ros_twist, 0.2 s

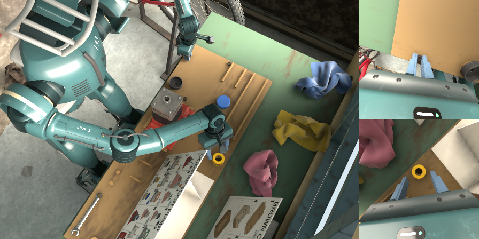R 571 46 88, 22 -14 -97, -52 -86 0, 58. L 277 372 28, 0 1 -100, 12 -99 -1, 12. Base. Camera 750 -527 1696, -20 35 -91, 87 48 -1

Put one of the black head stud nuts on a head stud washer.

right_twist: {linear: {x: 0.000, y: 0.000, z: 0.000}, angular: {x: 0.00, y: 0.00, z: 0.00}}
right_gripper: {position: 0.058}
left_twist: {linear: {x: 0.021, y: -0.007, z: 0.143}, angular: {x: 0.00, y: 0.00, z: 0.00}}
left_gripper: {position: 0.000}
cmd_vel: {linear: {x: 0.000, y: 0.000}, angular: {z: 0.00}}
